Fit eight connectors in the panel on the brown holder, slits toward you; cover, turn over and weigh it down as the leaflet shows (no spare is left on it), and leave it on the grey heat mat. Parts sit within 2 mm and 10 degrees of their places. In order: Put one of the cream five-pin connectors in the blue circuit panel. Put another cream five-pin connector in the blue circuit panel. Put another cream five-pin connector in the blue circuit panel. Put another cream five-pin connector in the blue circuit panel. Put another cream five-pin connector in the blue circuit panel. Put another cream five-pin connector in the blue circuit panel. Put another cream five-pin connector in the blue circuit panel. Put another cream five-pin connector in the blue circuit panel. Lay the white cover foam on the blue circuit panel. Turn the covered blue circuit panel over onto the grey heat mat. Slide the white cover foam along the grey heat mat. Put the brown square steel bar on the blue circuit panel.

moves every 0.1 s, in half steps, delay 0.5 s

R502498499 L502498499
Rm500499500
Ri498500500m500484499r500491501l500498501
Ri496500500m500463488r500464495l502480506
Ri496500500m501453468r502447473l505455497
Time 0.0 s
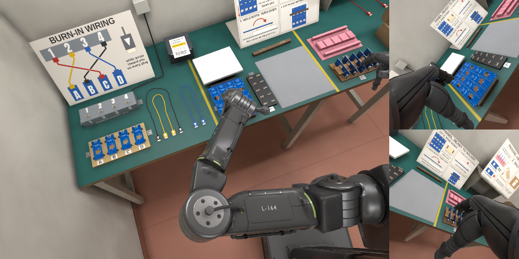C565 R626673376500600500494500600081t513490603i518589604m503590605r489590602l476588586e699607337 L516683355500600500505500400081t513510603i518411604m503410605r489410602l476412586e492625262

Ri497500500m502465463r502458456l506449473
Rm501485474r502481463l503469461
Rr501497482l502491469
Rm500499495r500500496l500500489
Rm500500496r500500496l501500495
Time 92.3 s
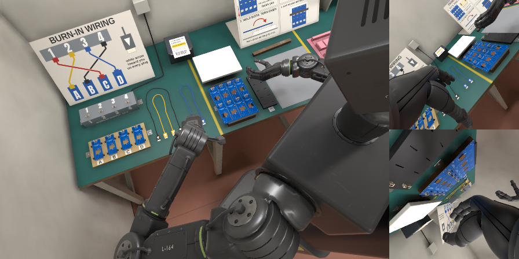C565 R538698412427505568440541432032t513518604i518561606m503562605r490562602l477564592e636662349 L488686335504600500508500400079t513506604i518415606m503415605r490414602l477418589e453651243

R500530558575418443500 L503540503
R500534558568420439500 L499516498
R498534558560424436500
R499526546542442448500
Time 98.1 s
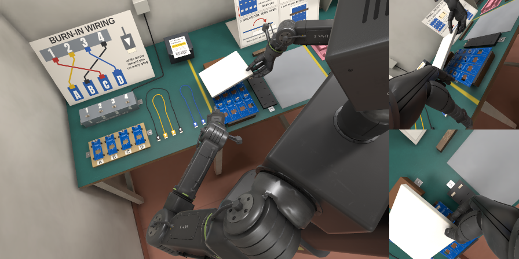C565 R536702406417547472545588516008t513526604i517546605m503546605r489548602l476543592e630640388 L503710350501600509492509401079t513506604i518415606m503415605r490414602l477418589e467666256

hold
hold
hold
hold
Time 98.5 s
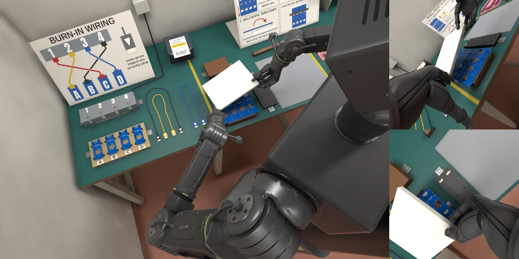C565 R540701395417547470544588516008t512526605i518546605m503546605r489547602l476543592e635636386 L503710350501600509492509401079t513506604i518415606m503415605r490414602l477418589e466667256

R502500499
hold
Rt500512496i499493497m501498500r500499500
R501498498
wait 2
R501510498500506500500
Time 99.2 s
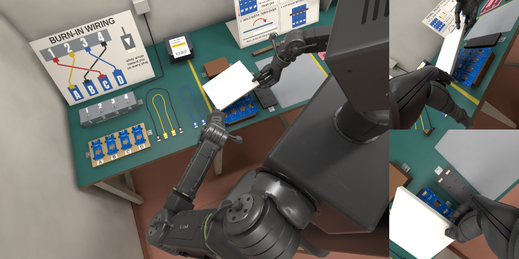C565 R540701394417547469544588516008t512526605i518546605m503546605r489547602l476543592e635635386 L503710350501600509492509401079t513506604i518415606m503415605r490414602l477418589e466667256

R501520498500510500500
R503530497500514500500
R503532497500514500500
R503532497500514500500
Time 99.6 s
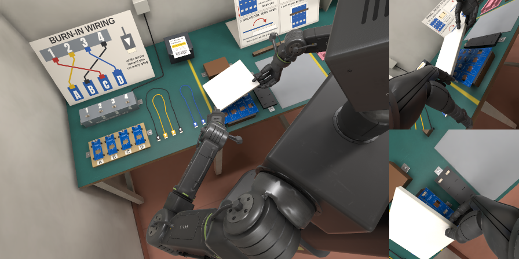C565 R540701395417547469544588516007t512526604i517545605m504546605r489547602l476543592e635635386 L503710350501600509492509401079t513506604i518415606m503415605r490414602l477418589e466667256

R501532496502512501500
R501532498
R502532499
R501532498
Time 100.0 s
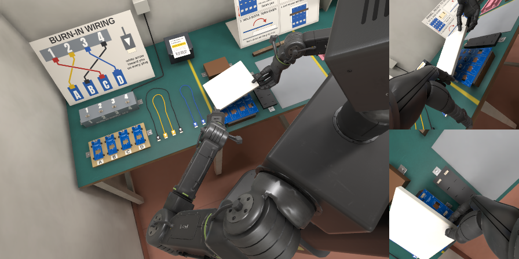C565 R540704395416547473545588514007t512526604i517545605m504546605r489547602l476543592e635638384 L503710350501600509492509401079t513506604i518415606m503415605r490414602l477418589e466667256

R501532498
R501532496
R501534496t502512497r501498499
R501532496
